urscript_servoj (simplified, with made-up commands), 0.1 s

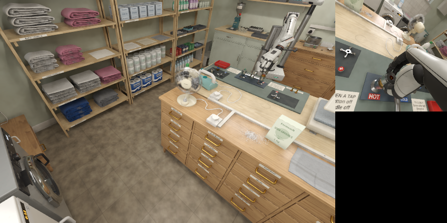R joints 5 -6 117 -43 48 38, 576 -102 1016, 0 0 -100, 79 -62 1, 38, tips 22 36 177, 33 95 178, 9 96 178, -14 57 83, -30 58 75. Torso joints 436. Base. Camera 2167 -426 1662, -69 -29 -66, -40 91 2
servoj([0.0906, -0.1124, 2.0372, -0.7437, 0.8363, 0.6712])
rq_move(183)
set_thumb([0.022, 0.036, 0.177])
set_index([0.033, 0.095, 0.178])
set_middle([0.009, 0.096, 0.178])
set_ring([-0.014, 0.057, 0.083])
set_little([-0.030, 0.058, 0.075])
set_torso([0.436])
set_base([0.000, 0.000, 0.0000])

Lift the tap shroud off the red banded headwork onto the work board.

servoj([0.0889, -0.1271, 1.9880, -0.7329, 0.9075, 0.6107])
rq_move(210)
set_thumb([0.022, 0.047, 0.174])
set_index([0.033, 0.090, 0.177])
set_middle([0.009, 0.090, 0.176])
set_ring([-0.014, 0.058, 0.082])
set_little([-0.030, 0.058, 0.074])
